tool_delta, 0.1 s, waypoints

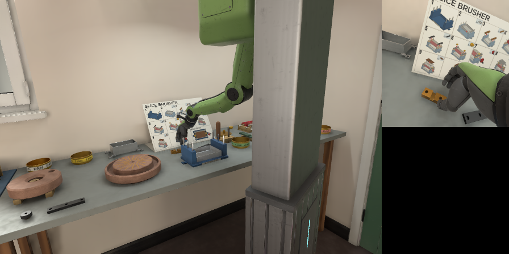R -79 372 1152, -23 97 -7, -29 0 96, 39, tips 15 20 124, 24 74 125, 6 74 125, -10 40 66. Base. Camera 438, -1 25 97, 100 5 0

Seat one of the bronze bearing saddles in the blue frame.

R490502545500500499499t500500500i500500500m500500500r500500500 B501500500
